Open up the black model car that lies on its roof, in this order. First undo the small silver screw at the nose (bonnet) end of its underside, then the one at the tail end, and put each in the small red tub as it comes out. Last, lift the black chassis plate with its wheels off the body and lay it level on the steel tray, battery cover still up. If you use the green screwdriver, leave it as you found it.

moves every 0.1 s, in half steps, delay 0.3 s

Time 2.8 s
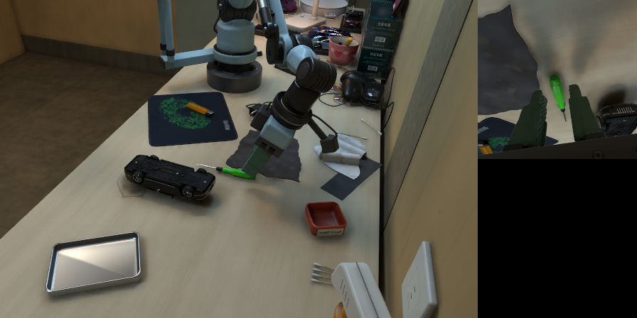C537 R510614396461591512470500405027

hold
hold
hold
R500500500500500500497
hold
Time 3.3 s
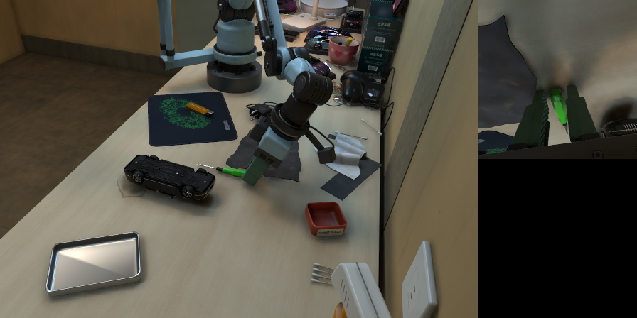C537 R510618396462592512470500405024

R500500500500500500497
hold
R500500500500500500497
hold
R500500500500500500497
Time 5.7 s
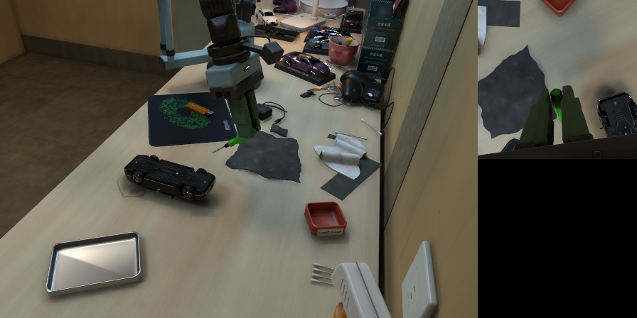C537 R508591395531593480447499415015

R499498492465518454500
R497504491465516456500
R497510493464516458500
R499514496466512462500
R498516498471506469500
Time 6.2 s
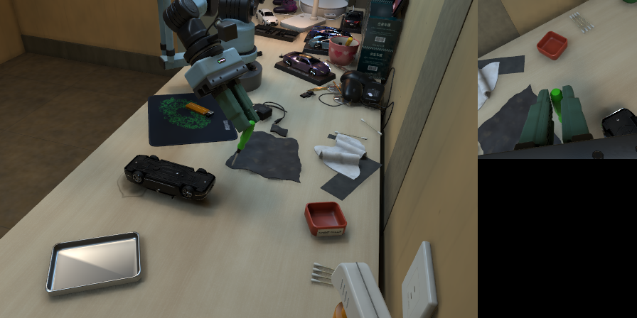C537 R508587393557565450434500424015

R495516503481502481500
R490514511
R483514519504500503500
R476512522512500512500
R471514528521500520500
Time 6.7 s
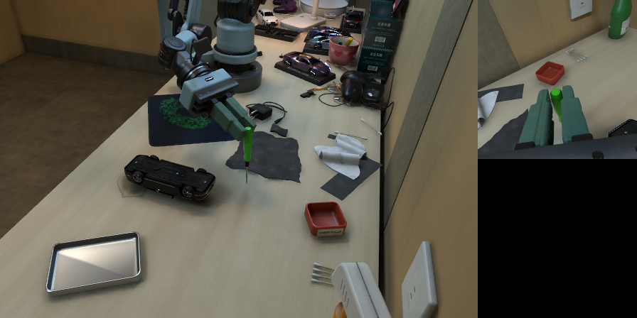C537 R507591392566536434429500429015

R471518528526500527500
R471522530529500531500
R473524530531500532500
R475524526531500532500
R480518521533500532500
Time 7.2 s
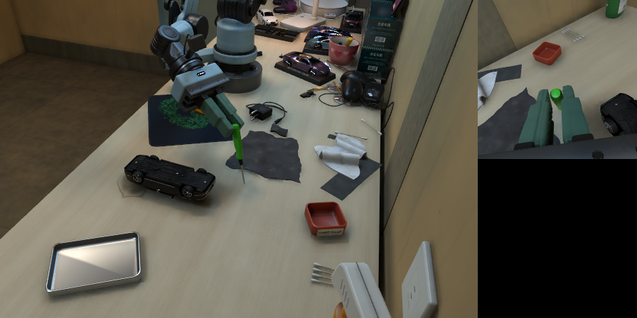C537 R501593398561551439429500429016

R493504505535500534500
R510486489538500537500
R524474476540500541500
R532472469540500541500
R536476463538500541500
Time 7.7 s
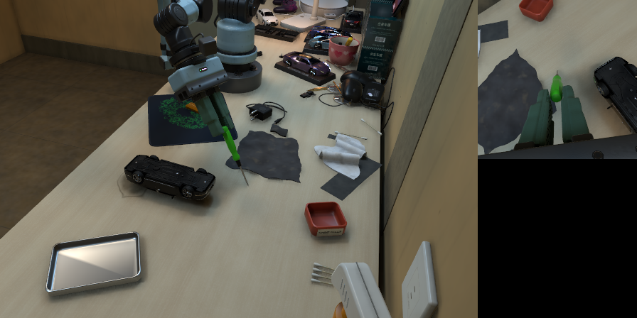C537 R496597402543579457429500429015

R534484465535500536500
R524498476524500524500
R514512486512500512500
R505520493503500505500
R505526497
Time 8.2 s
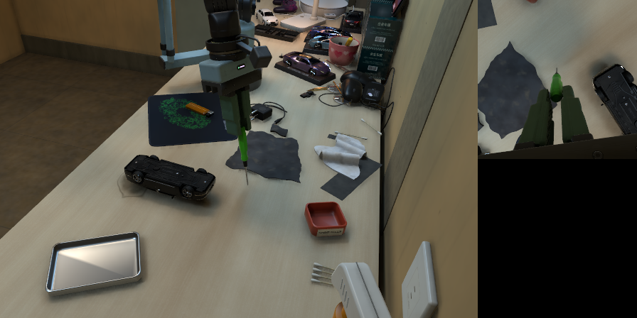C537 R504592395514598486429500429015

R502526498
R502524498
R500518498
hold
hold
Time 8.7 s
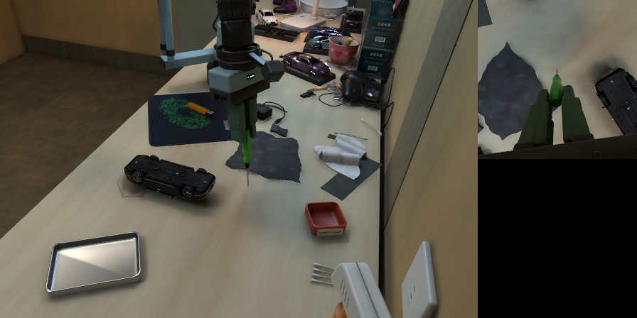C537 R505594394511599489429500429016

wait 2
R500496500500500500492
R498480500500500500492
R497456495502504502492
R492438488505512505500
R482432475510528512500
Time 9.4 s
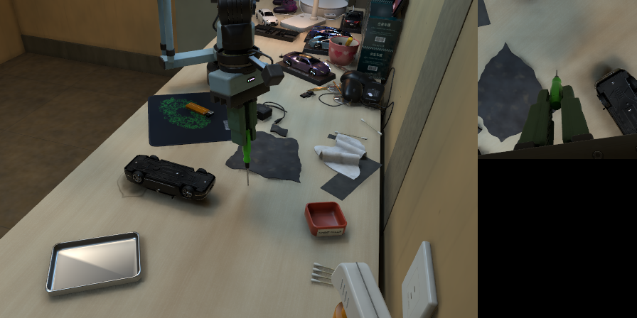C537 R506595394511599489429500429015

R470440461515544521500
R460460447517560531500
R455480442516568537500
R462496449513560535500
R472504463508542526500
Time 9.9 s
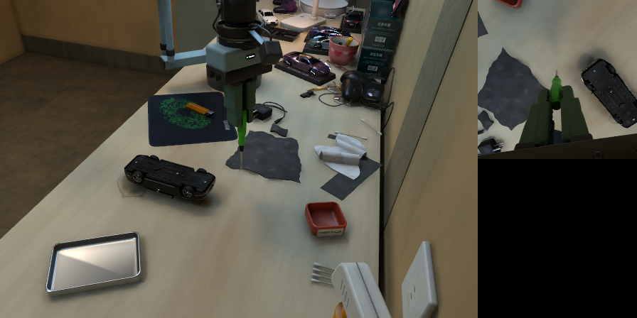C537 R502582389502600494419498441015

R485504479504522515500
hold
hold
R500502500498500500500
hold
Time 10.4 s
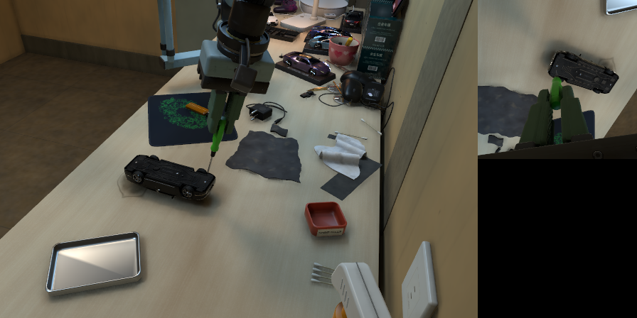C537 R494580379479597508404482478014

hold
hold
R500508502
R498518502
R498522502
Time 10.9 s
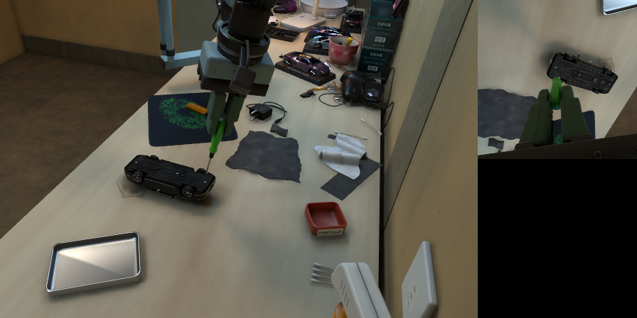C537 R494581379479597508404481479014

R498518500
R500512500
R500510500
R502510498
R505512497
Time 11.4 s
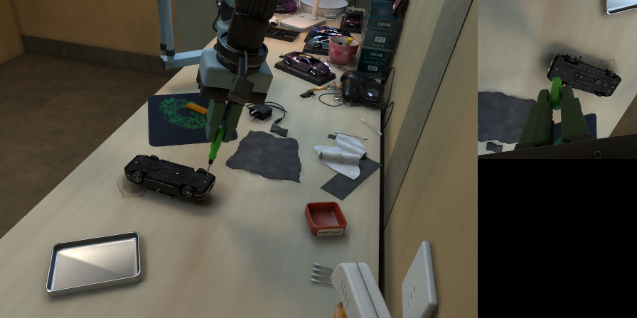C537 R494584379479597508404481479014

R507514497
R509514497502498498500
R508516499
R506514499
R502512498
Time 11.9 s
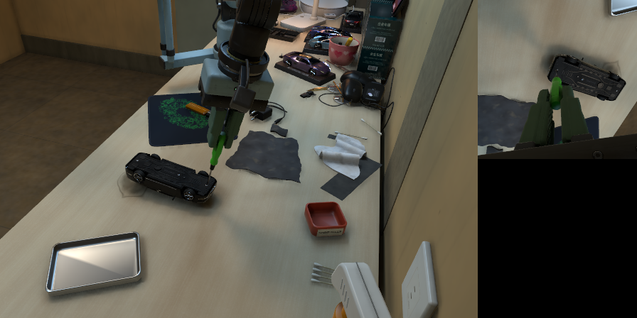C537 R495587379479597508404481479014

R500508498
hold
hold
R500504500500494500500
R500504500502484498500
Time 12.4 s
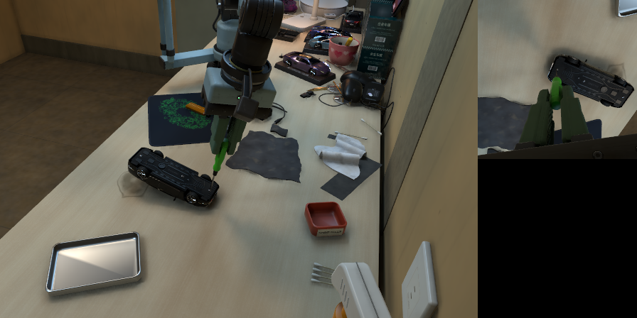C537 R496590378479597509404482478014

R498504500507460497500
R498504500513436494500
R498504500520406491500
R498504500526384490500
R498504498528372488500
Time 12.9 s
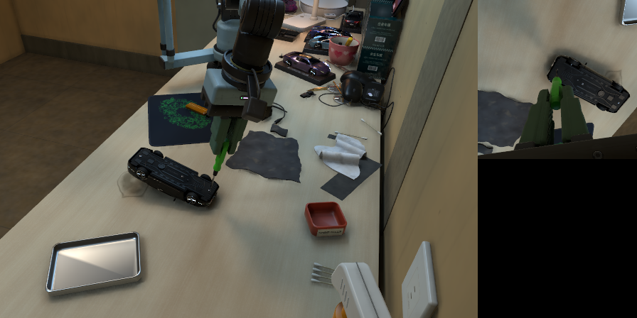C537 R496590378479597508409483462014

R498504498528368488500
R498504498529368487500
R498504500529366487500
R498502500527366486500
R498502498527368486500
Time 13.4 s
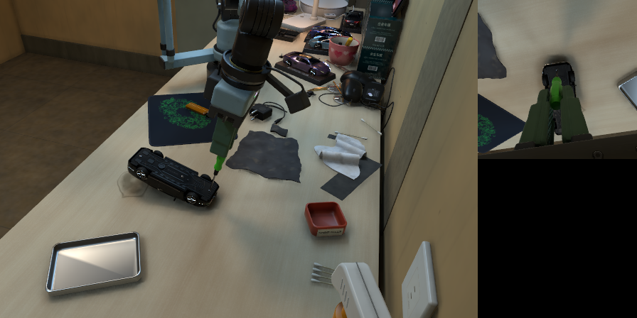C537 R496590378479597508479503402014

R498502498527366486500
R500502498526366488500
R500502500524366488500
R502502500526366488500
R502502500526368490500
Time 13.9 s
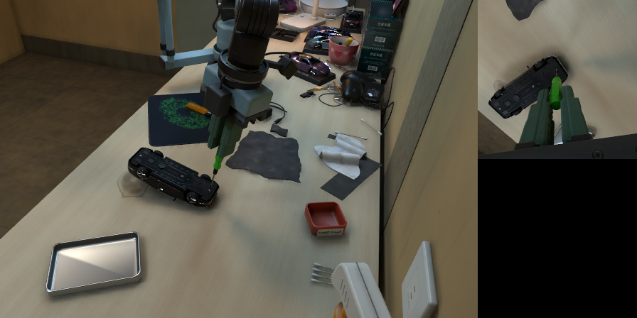C537 R495589378481598508576520438014

R502502500526366490500
R502502500526366490500
R502502500526366490500
R502502502526366490500
R500502502526366490500
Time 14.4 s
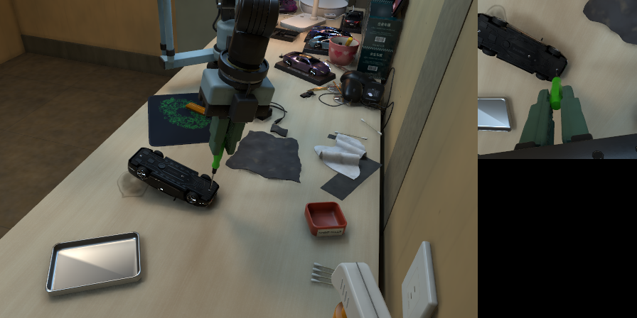C537 R496590378481598507589514543014

R500502502524368490500
R500500502524368490500
R500500502526366490500
R500500502526368490500
R498500502526368490500
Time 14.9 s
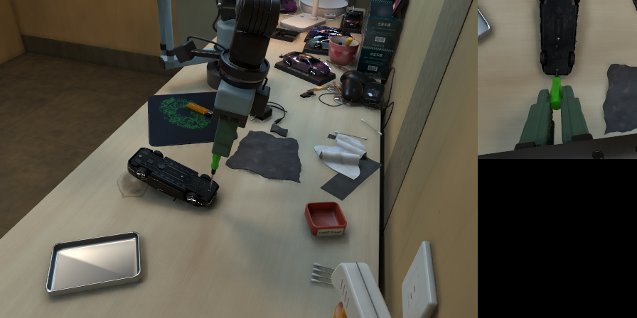C537 R496589378481598507503493600014

R498500502524372490500
R498498502522384491500
R496494501517404493500
R496488501511442496500
R493484503504482499500
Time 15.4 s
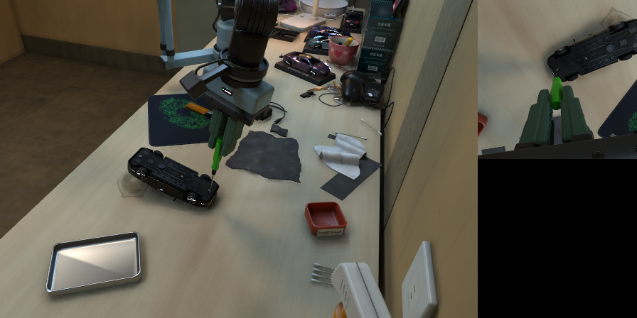C537 R496589379482598507414480547014

R496484501496528501500
R498488500487566504500
R502494498481598507500
R502498500476618508500
R502500500476628510500
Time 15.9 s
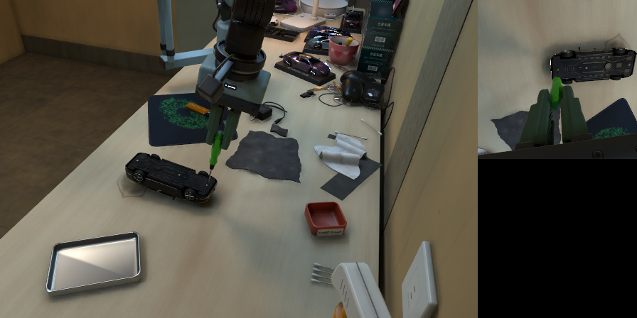C537 R494586379482598507406480527014

R500500498474632510500
R500500498476632510500
R500500498474632510500
R500500498474634510500
R500500498474632510500
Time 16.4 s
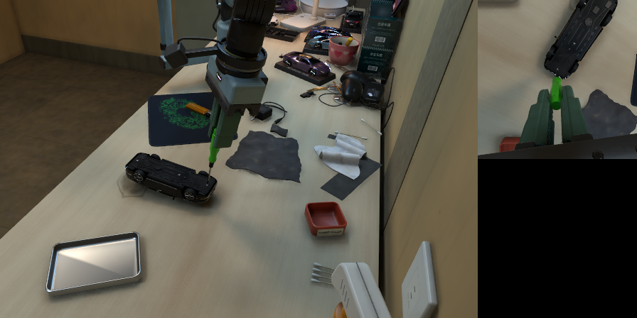C537 R495586379481598507472488595014

R498500498474632508500
R498500498474632508500
R498500498474632508500
R498500500476632510500
R498500500476634510500
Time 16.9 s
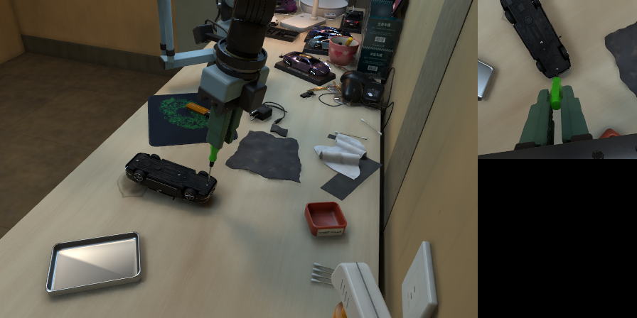C537 R495586378482598507572509569014

R498500500474632510500
R498500500474632510500
R498500502474634510500
R498500502474632508500
R498500502474632508500
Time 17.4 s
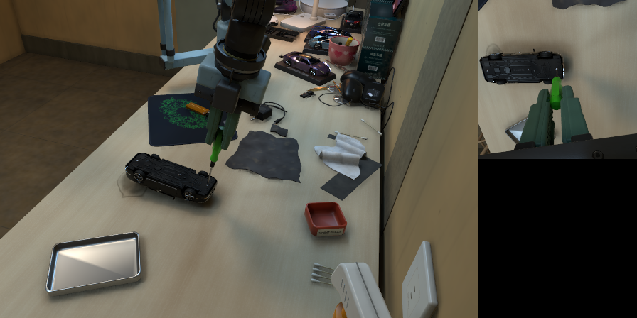C537 R494586378481598507592520467014

R500500502474630510500
R500498502474632510500
R502498502474632510500
R500500502474634508500
R502500502474632508500
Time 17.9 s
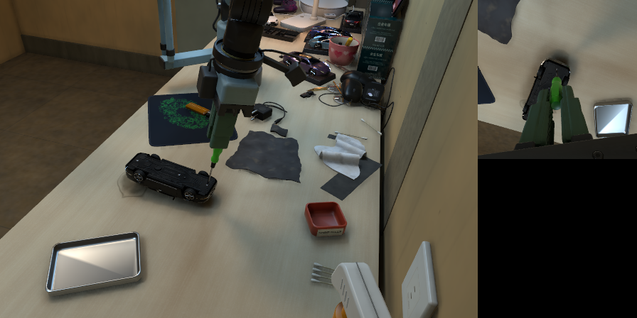C537 R494586378481598507511509401014

R500500502476630510500
R502500500478620509500
R502500500481604507500
R502500500487564504500
R500500500493528503500
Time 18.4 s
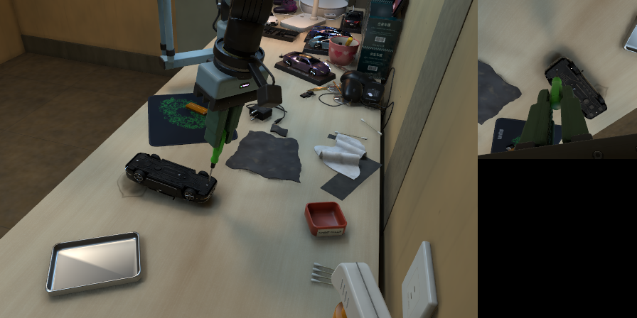C537 R494586379482598507418489444014

hold
hold
R500502502500500500500
R500504502
R502508502
R502510500
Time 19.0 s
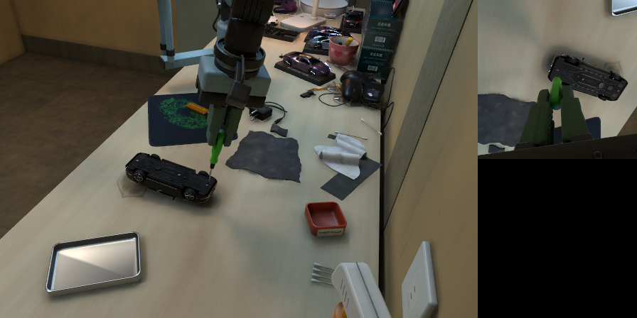C537 R494586379482598507404483479014

R504514499502494500500
R507516497504482499500
R505512497511444496500
R500506498519406493500
R498502498524380492500
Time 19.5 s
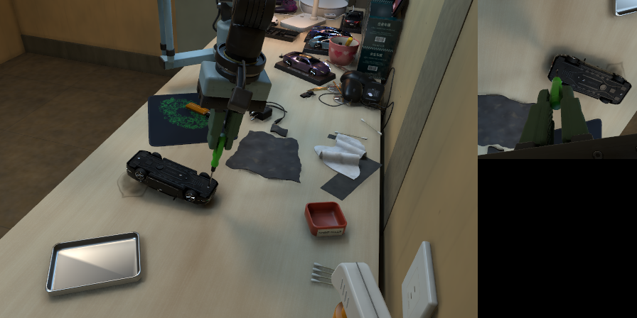C537 R495588379481598507404483477014

R498502500526372490500
R498502500524370490500
R500502498526370490500
R500502498526368490500
R500502498526368490500
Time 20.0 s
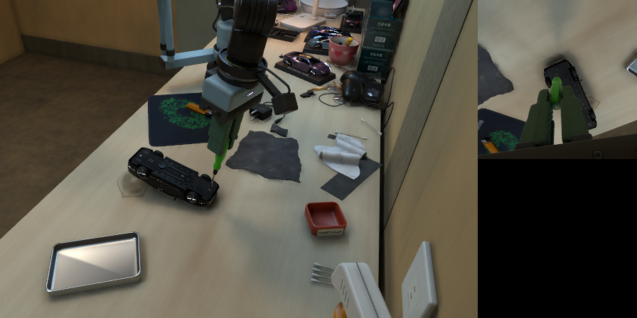C537 R495589379481598507452497412014

R500502498524370490500
R500502498526368490500
R500502498526368490500
R502502500526370490500
R502502500526370490500
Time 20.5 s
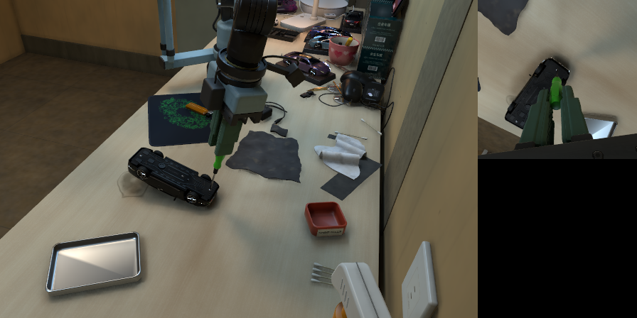C537 R495589378481598507554516417014

R502502500526370492500
R502502500526368492500
R502502500524370490500
R500502502526372490500
R500502502526372490500
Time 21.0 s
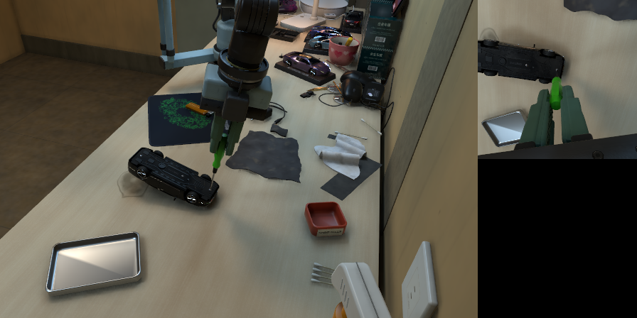C537 R496589378481598507598518512014

R502502502526368490500
R500502502524370492500
R500502502524368492500
R500502502526368490500
R500502502526370490500
